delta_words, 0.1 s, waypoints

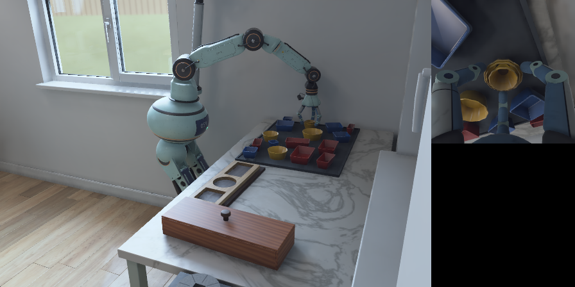R 475 652 1950, 0 100 0, 100 0 3, 67, tips 0 -41 146, 36 21 146, -36 21 146. Base. Camera 700, -1 36 93, 100 4 0

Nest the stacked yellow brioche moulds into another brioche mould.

R down 2 away 1 tipaway 0 close 18t500511497i485492496m514492496 B500500500
